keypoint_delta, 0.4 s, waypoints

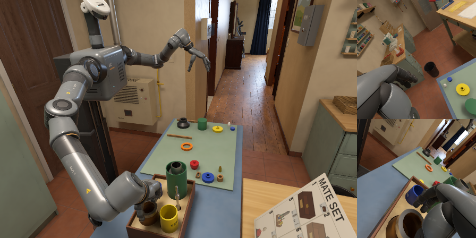R -125 555 448, 1 100 2, 28 -2 96, 71, tips 16 2 124, 27 89 125, 6 89 125, -13 42 60. L 115 287 1219, 0 100 0, -99 0 11, 96, tips 17 13 122, 29 -106 123, 6 -107 125, -18 -107 121. Base. Camera 663, -2 46 89, 100 4 0

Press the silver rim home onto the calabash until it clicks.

R500487499507500529490501472t501517500i498485500m500487500r500499507 L500500500 B500500500
